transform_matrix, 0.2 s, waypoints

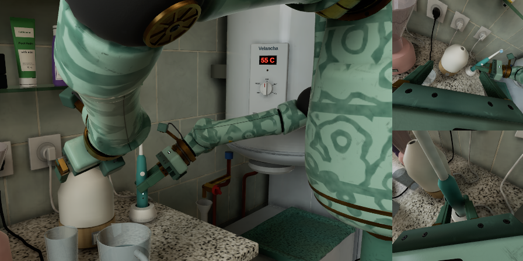R 544 149 90, 42 71 -57, 86 -51 0, 28. L 414 356 218, 82 -29 -49, -18 -95 27, 110. Camera -164 693 398, 68 -71 -19, -72 -69 0
right matrix: 0.294 0.861 0.415 0.544 0.493 -0.509 0.705 0.149 0.818 -0.003 -0.575 0.090; gripper: 0.028
left matrix: 0.544 -0.181 0.819 0.414 0.129 -0.947 -0.295 0.356 0.829 0.266 -0.492 0.218; gripper: 0.110

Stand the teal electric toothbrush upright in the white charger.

right matrix: 0.295 0.861 0.415 0.544 0.499 -0.509 0.702 0.148 0.815 0.000 -0.579 0.087; gripper: 0.060
left matrix: 0.544 -0.181 0.819 0.415 0.129 -0.947 -0.295 0.356 0.829 0.266 -0.492 0.218
